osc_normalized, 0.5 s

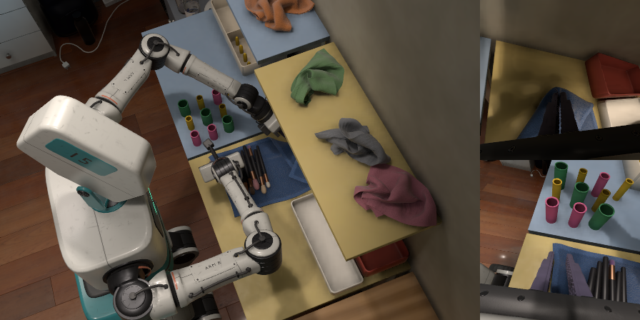R 353 208 19, 1 58 -82, 100 3 3, 26. L 618 143 43, 48 -50 -72, 1 -82 57, 4. Base. Camera 267 -600 1515, 9 46 -88, 93 -35 -9

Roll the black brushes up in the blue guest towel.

[0.030, 0.000, -0.005, -0.002, 0.021, 0.002, 0.81, 0.000, 0.000, 0.000, 0.000, 0.000, 0.000, 1.00, 0.000, 0.000, 0.000]
